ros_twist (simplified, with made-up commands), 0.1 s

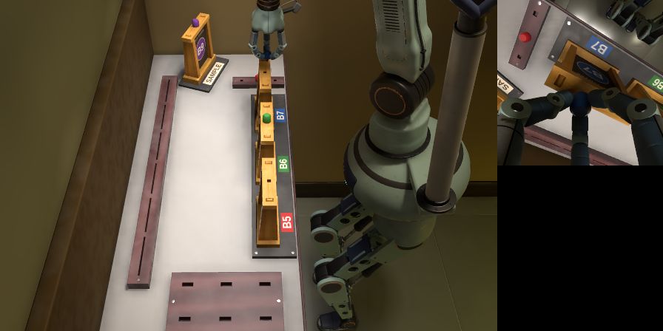R 288 -230 226, 0 -1 -100, 0 100 -1, 17, tips 0 -17 146, 15 9 147, -13 8 146. Base. Camera 336 952 1095, 0 -66 -75, -100 0 -1

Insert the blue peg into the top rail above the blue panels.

twist: {linear: {x: 0.019, y: 0.065, z: -0.033}, angular: {x: 0.00, y: 0.00, z: 0.00}}
gripper: {position: 0.002}
thumb: {thumb_x: 0.000, thumb_y: 0.000, thumb_z: 0.000}
index: {index_x: 0.000, index_y: 0.000, index_z: 0.000}
middle: {middle_x: 0.000, middle_y: 0.000, middle_z: 0.000}
cmd_vel: {linear: {x: 0.000, y: 0.000}, angular: {z: 0.00}}
